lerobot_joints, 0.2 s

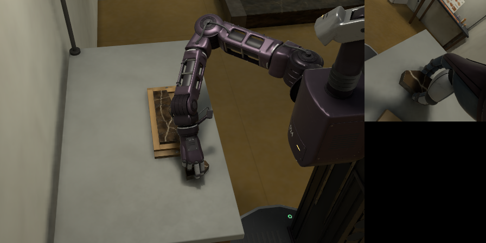R joints 93 48 -113 117 107 -39 -42, 382 -61 21, 0 0 -100, -12 99 0, 40, tips 13 12 105, 20 64 105, 6 66 105, -8 34 51, -17 33 46. Torso joints 622. Base. Camera 516 670 1034, -9 -67 -74, -99 12 0
{"j1.pos": 92.7, "j2.pos": 48.1, "j3.pos": -113.4, "j4.pos": 117.1, "j5.pos": 107.1, "j6.pos": -39.2, "j7.pos": -42.3, "grip.pos": 50, "thumb_x.pos": 12.6, "thumb_y.pos": 11.9, "thumb_z.pos": 104.5, "index_x.pos": 19.7, "index_y.pos": 64.1, "index_z.pos": 105.2, "middle_x.pos": 5.7, "middle_y.pos": 65.8, "middle_z.pos": 105.2, "ring_x.pos": -8.1, "ring_y.pos": 33.8, "ring_z.pos": 51.0, "little_x.pos": -17.5, "little_y.pos": 33.3, "little_z.pos": 46.0, "t1.pos": 621.6, "forward.pos": 0.0, "left.pos": 0.0, "turn_left.pos": 0.0}

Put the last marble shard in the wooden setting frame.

{"j1.pos": 94.4, "j2.pos": 49.0, "j3.pos": -112.4, "j4.pos": 118.3, "j5.pos": 108.1, "j6.pos": -40.7, "j7.pos": -41.3, "grip.pos": 32, "thumb_x.pos": 13.7, "thumb_y.pos": 33.9, "thumb_z.pos": 100.4, "index_x.pos": 18.7, "index_y.pos": 52.7, "index_z.pos": 103.2, "middle_x.pos": 5.3, "middle_y.pos": 54.3, "middle_z.pos": 102.2, "ring_x.pos": -8.1, "ring_y.pos": 33.8, "ring_z.pos": 49.2, "little_x.pos": -17.4, "little_y.pos": 33.4, "little_z.pos": 44.1, "t1.pos": 621.7, "forward.pos": 0.0, "left.pos": 0.0, "turn_left.pos": 0.0}
